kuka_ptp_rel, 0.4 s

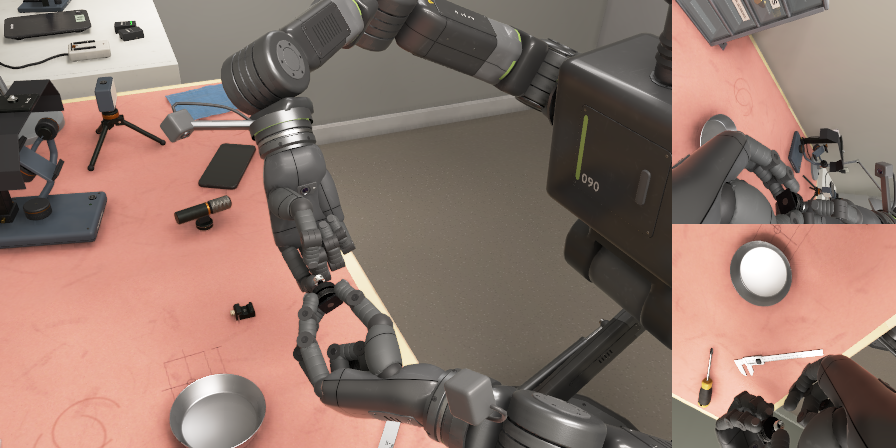R joints 123 12 -110 60 153 -63 132, 591 98 217, 6 98 -17, -9 -17 -98, 9, tips 17 30 106, 18 65 108, 6 43 74, -10 40 66, -21 39 59. L joints 73 50 -52 89 128 -41 71, 595 129 212, -8 -97 22, -84 18 51, 14, tips 15 -30 124, 24 -58 125, 6 -60 125, -10 -43 56, -22 -42 51. Torso joints 211. Camera 771 526 616, -34 -74 -58, -91 42 0

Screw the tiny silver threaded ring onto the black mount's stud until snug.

R: PTP_REL {A1 -0.23, A2 0.96, A3 1.15, A4 0.49, A5 -1.26, A6 -0.62, A7 0.50}
R: GRIP(9.5)
L: PTP_REL {A1 0.06, A2 0.04, A3 0.02, A4 0.03, A5 0.01, A6 -0.02, A7 0.05}
L: GRIP(0.2)
